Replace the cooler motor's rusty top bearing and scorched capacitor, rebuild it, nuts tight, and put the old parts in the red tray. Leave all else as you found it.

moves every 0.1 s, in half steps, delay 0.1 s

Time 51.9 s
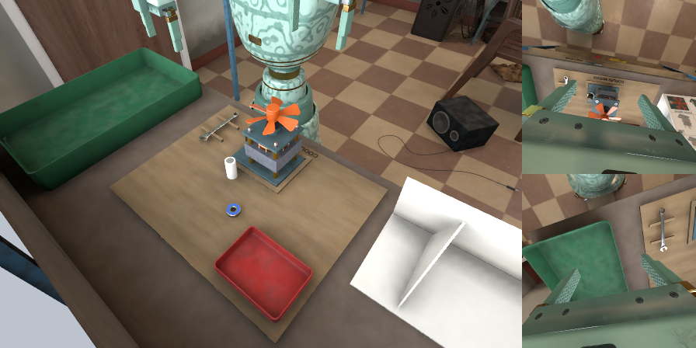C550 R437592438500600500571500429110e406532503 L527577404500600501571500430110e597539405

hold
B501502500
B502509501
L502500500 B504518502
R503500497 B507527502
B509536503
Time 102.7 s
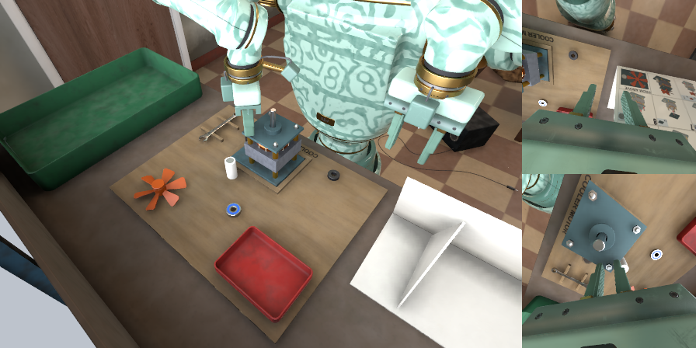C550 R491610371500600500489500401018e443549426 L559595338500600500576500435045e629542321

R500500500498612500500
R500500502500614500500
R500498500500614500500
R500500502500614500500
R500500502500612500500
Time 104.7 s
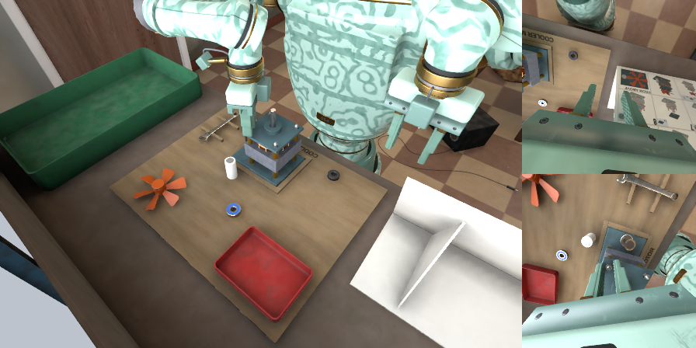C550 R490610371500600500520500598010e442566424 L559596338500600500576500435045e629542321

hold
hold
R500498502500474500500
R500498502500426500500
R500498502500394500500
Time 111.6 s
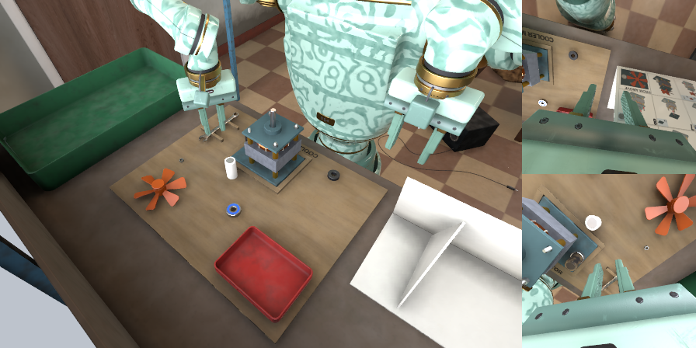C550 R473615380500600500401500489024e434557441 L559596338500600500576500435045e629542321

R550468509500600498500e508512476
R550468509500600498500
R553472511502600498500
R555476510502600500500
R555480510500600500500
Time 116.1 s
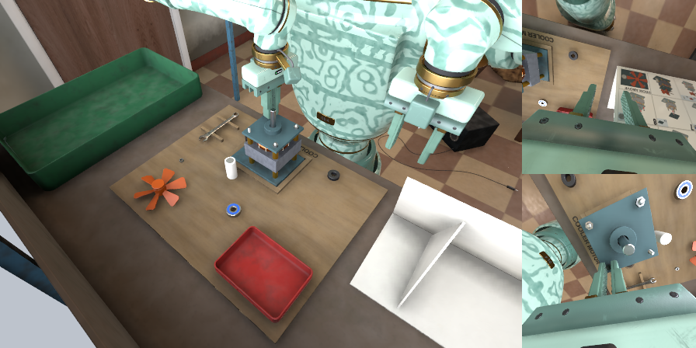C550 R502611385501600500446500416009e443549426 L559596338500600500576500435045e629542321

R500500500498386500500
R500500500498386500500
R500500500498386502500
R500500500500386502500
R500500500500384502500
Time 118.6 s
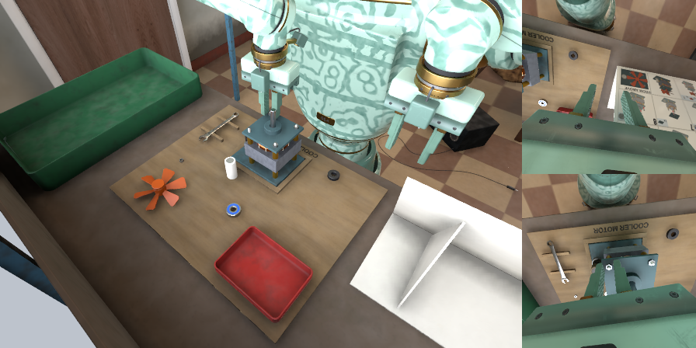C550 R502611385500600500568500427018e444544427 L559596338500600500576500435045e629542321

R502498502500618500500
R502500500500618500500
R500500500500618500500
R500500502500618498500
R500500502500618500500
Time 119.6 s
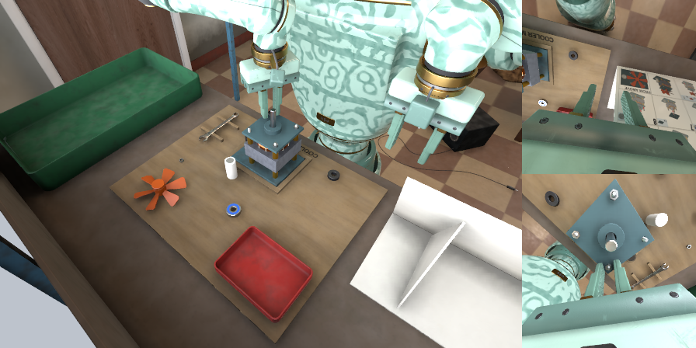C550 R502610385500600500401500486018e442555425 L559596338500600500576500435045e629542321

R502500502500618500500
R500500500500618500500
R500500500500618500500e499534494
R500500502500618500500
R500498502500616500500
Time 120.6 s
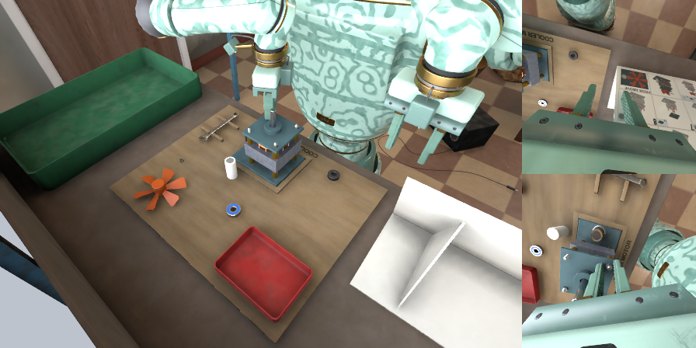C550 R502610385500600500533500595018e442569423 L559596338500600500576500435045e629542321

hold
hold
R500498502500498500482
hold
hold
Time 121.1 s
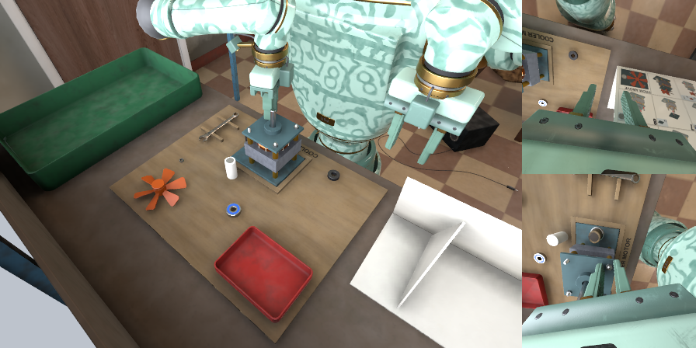C550 R502610385500600500534500594009e442569423 L559596338500600500576500435045e629542321

hold
R500498500500474500500
R500498500500428500500
R500498500500394500500
R500498500498384500500
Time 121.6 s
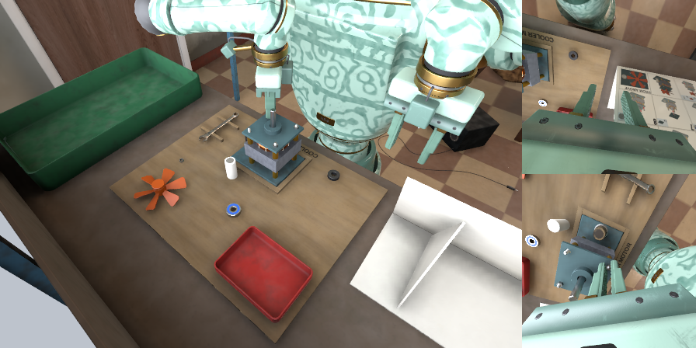C550 R502610385501600500478500598009e442566423 L559595338500600500576500435045e629542321

R500498500498384502500e499472504
R500498500498382502500
R500498500500382502500
R500498500500382500500
R500498500498382500500
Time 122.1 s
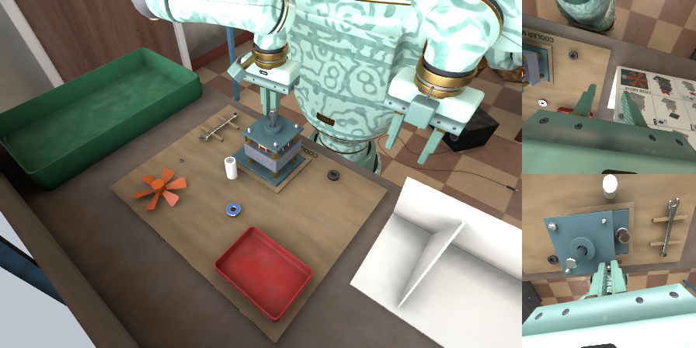C550 R502610385500600500403500526009e442558424 L559596338500600500576500435045e629542321

R500498500498382500500
R500498500498384500500
R500498500500384500500
R500498500500382502500
R500498500498382502500
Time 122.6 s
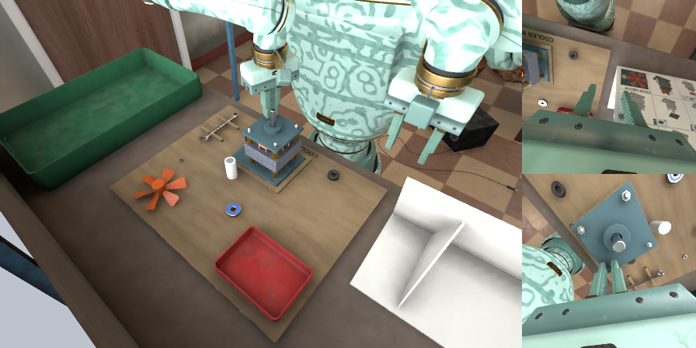C550 R502610385500600500432500426009e443551426 L559596338500600500576500435045e629542321

R500498500498382500500
R500498500500382500500
R500498500500382500500
R500498500500382500500
R500498500500382502500
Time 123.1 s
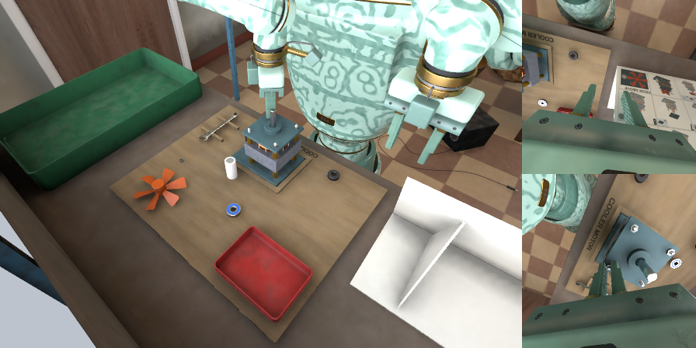C550 R502610385501600500524500403009e444545427 L559596338500600500576500435045e629542321

R500498500500384502500
R500498500500382500500
R500498500500382500500
R500498500498382500500
R500498500498382500500
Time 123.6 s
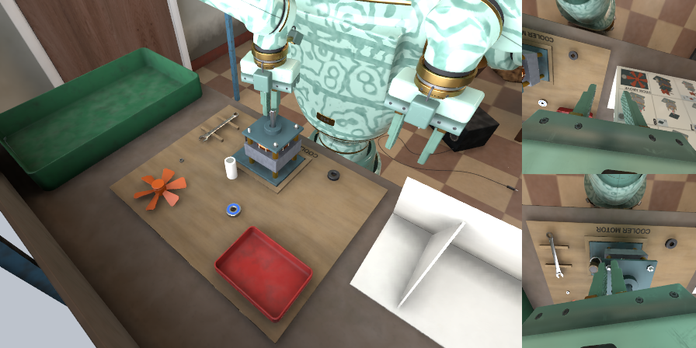C550 R502610385500600500597500476009e445541427 L559596338500600500576500435045e629542321

R500498500500408500500
R500498500500456500500
hold
hold
R500498500498500500510
R500498500498500500509
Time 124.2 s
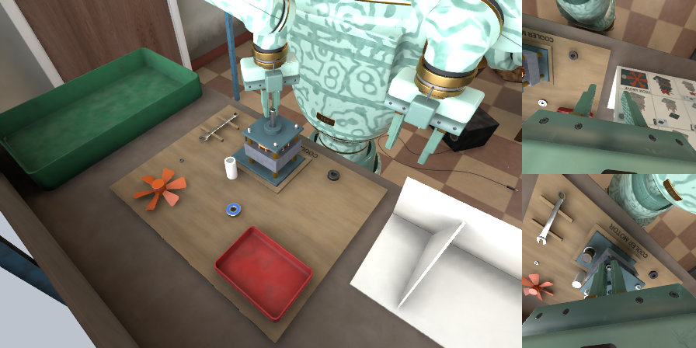C550 R502610385501600500598499518009e446540427 L559596338500600500576500435045e629542321

hold
hold
hold
hold
R500500502500508500500
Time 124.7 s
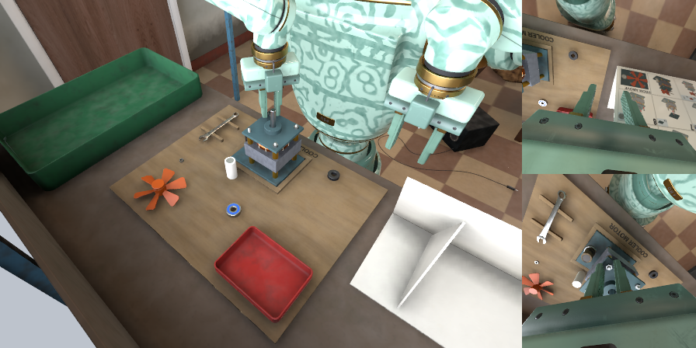C550 R502610385501600500598500518018e446540428 L559596338500600500576500435045e629542321

R500500502500548500500
R500500502500592500500
R500500502500614500500
R500500502502618500500
R500498500500618500500
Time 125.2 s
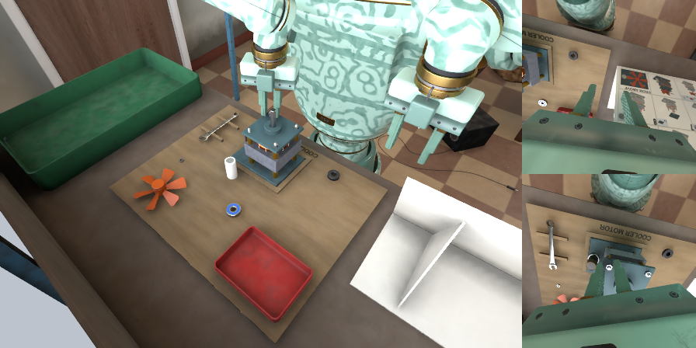C550 R502610385500600500588500452018e445542427 L559596338500600500576500435045e629542321

R500498500500618500500
R502500502500616498500e493524497
R500500502500618500500
R500500502500618500500
R502500500500618500500
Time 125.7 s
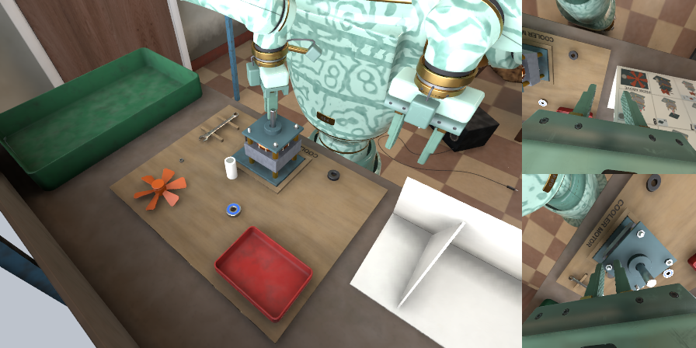C550 R502610385500600500487500401018e444547426 L559596338500600500576500435045e629542321

R500498500500618500500
R500500502500618500500
R500500502498616500500
R500500500500616500500
R500498500500618500500
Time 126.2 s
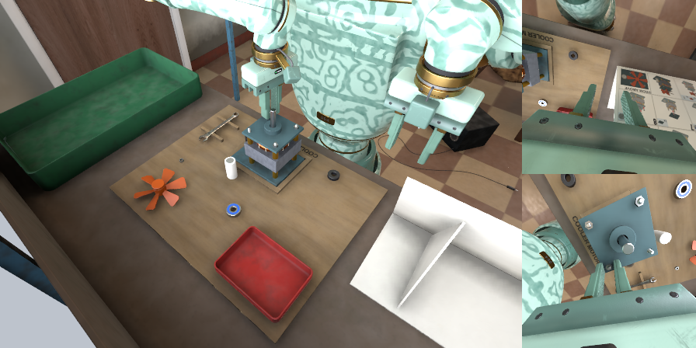C550 R502610385500600500411500455018e442552426 L559596338500600500576500435045e629542321

R502500502500618500500
R502498502500618500500
R500500502500618500500e497532494
R500500500500618500500
R500500500500616500500
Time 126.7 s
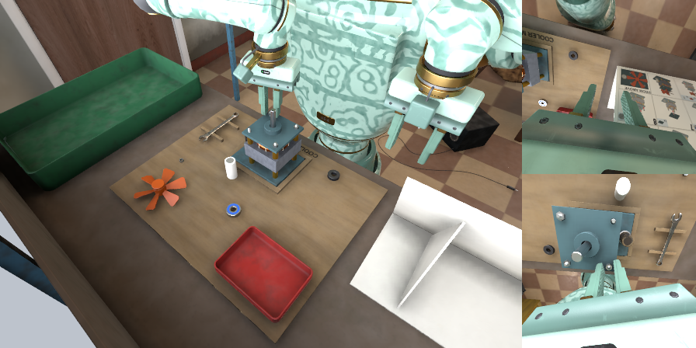C550 R502610385500600500419500559018e442560424 L559596338500600500576500435045e629542321

R500498500500616500500
R500498502500618500500
R500500502500618500500
R500500500500610500500
R502500500500570500500
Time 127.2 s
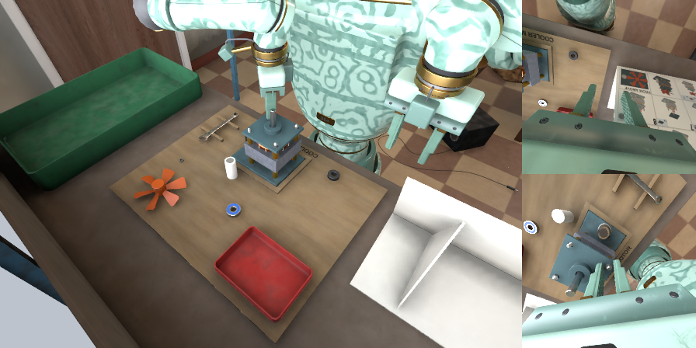C550 R502610385500600500514500599018e442567423 L559596338500600500576500435045e629542321

hold
R500500502
hold
R500498502500500500482
hold
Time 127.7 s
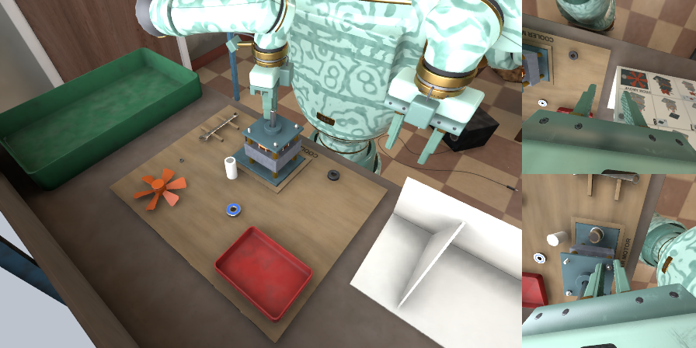C550 R502610385500600500534500594009e442568423 L559596338500600500576500435045e629542321

hold
hold
R500500500500492500500
R500500500500450500500
R500498500500408500500e498480502
R500498500500388500500
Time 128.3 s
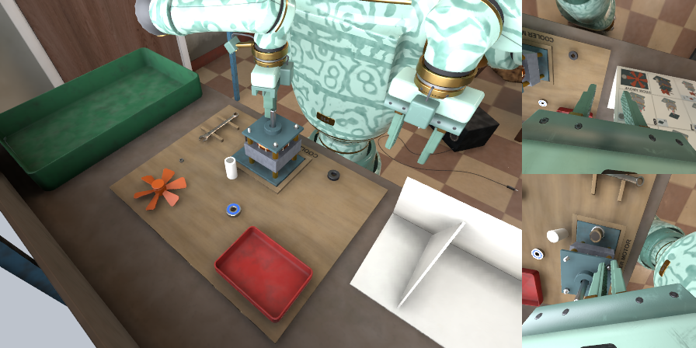C550 R502610385500600500510500599009e442566423 L559595338500600500576500435045e629542321

R500498500500384500500
R500498502498382500500
R500498502498382502500
R500498502498382502500
R500498502500382500500
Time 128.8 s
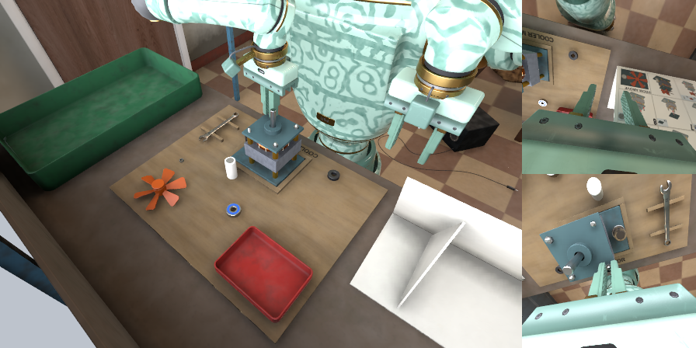C550 R502610385500600500417500556009e442558425 L559596338500600500576500435045e629542321

R500498502500382500500
R500498502500382502500
R500498502500382502500
R500498502500382500500
R500498502500382500500
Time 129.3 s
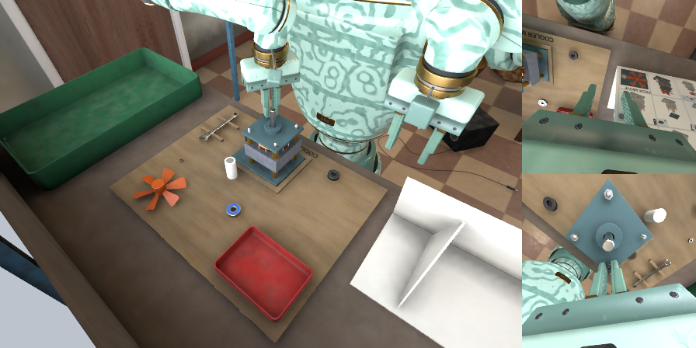C550 R502610385500600500418500443009e443550426 L559596338500600500576500435045e629542321

R500498502500384500500
R500498500500384500500
R500498500500382500500
R500498500500382500500
R500498500498382500500
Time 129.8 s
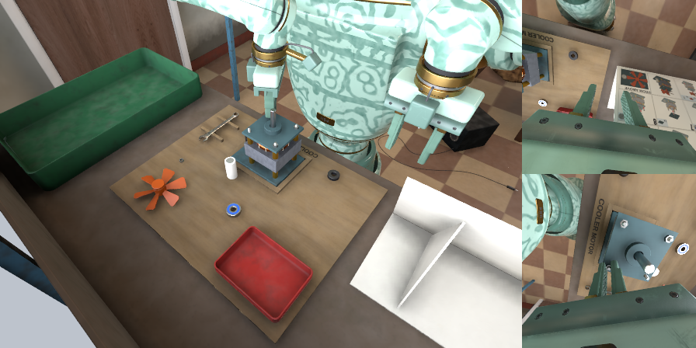C550 R502610385500600500502500400009e444545426 L559596338500600500576500435045e629542321

R500498500498382500500
R500498500500382502500
R500498500500382502500
R500498500500382500500
R500498500500382500500
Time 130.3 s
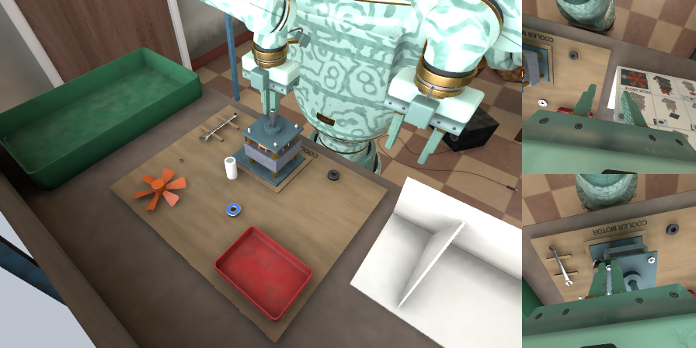C550 R502610385500600500590500456009e445541427 L559596338500600500576500435045e629542321

R500498500498390500500
R500498500498432500500
R500498500500474500500
hold
hold
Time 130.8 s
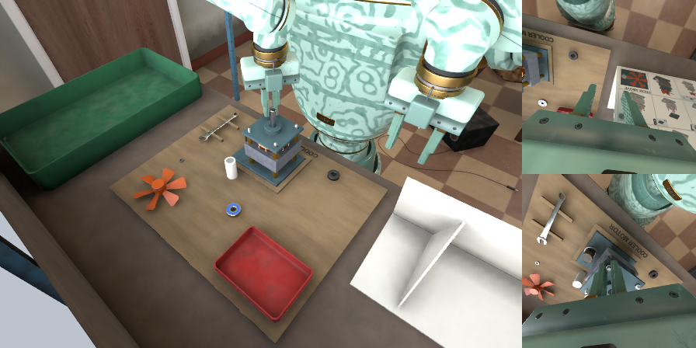C550 R502610385500600500598499518009e446540427 L559596338500600500576500435045e629542321

R500498500500502500510
R500498500500502500509
hold
hold
R500500502500508500500
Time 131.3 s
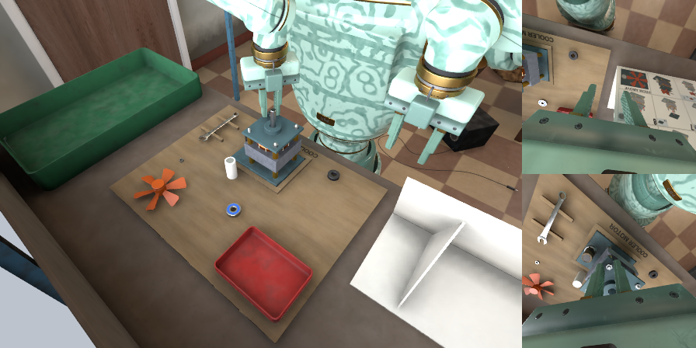C550 R502610385500600500598499517018e446540427 L559596338500600500576500435045e629542321

R500500502500548500500
R500500502500592500500
R500500500500614500500
R500500500500616500500
R500498500500616500500
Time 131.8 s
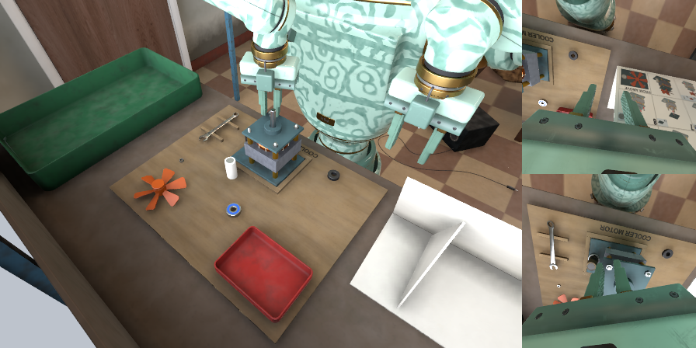C550 R502610385500600500582500443018e445542427 L559596338500600500576500435045e629542321

R500498502500618500500
R502500502500618500500e495522495
R502500502500618500500
R500500500500618500500
R500500500500618500500
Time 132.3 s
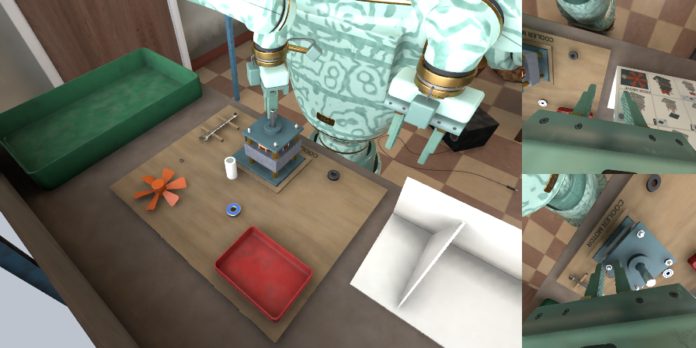C550 R502610385500600500488500401018e444547426 L559596338500600500576500435045e629542321

R500500502500618500500
R500498502500618500500
R500498500500618500500
R500500500500618500500
R502500500500618500500
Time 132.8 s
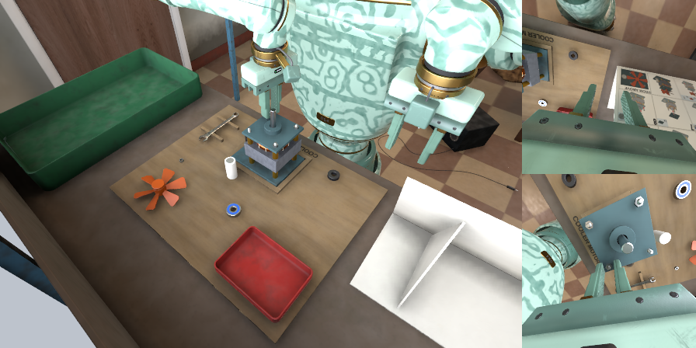C550 R502610385500600500411501455018e442552426 L559596338500600500576500435045e629542321

R500500502500618500500
R500500502500616500500e495530497
R500498502500616502500
R502498500500618502500
R502500500500618500500
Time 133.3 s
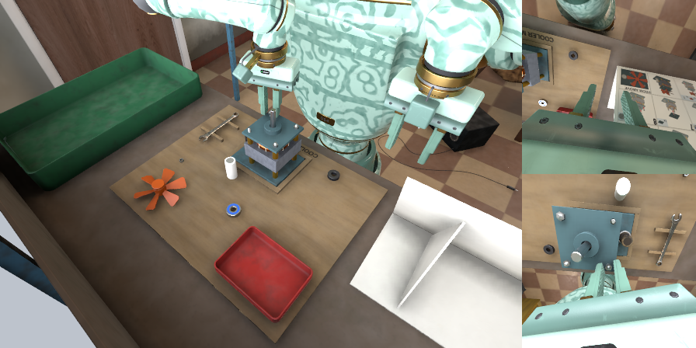C550 R502610385500600500419500558018e442559424 L559596338500600500576500435045e629542321

R500500502500618500500
R500500502500618500500
R500500502500618500500
R500500500500610500500e503536493
R500498500500568500500
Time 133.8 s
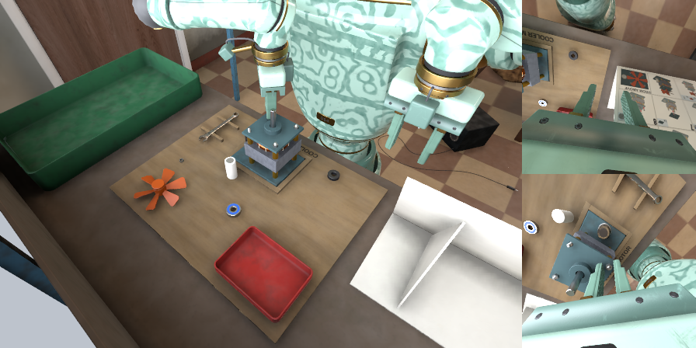C550 R502610385500600500514500599018e442567423 L559596338500600500576500435045e629542321

R500500500500524500500
R500500502
R500500502500500500500
hold
R500498500500500500482
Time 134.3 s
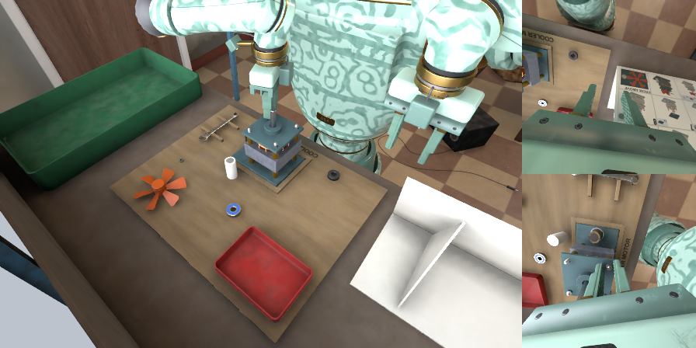C550 R502610385500600500534500594018e442568423 L559596338500600500576500435045e629542321

hold
hold
hold
R502500500500492500500
R502500500500450500500
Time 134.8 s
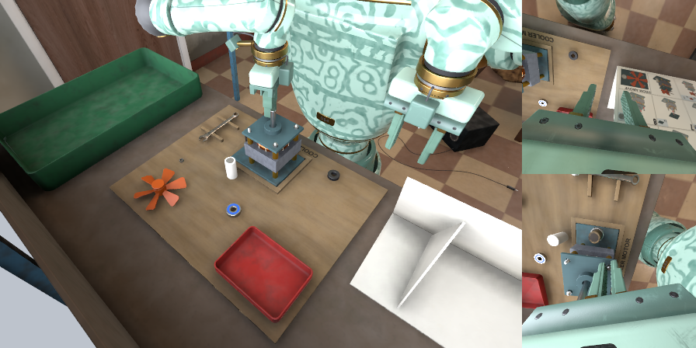C550 R502610385500600500528500596009e442568423 L559595338500600500576500435045e629542321

R502500500500408500500
R502500500498388500500
R502498502498382500500
R502498502500382500500
R500498502500382502500
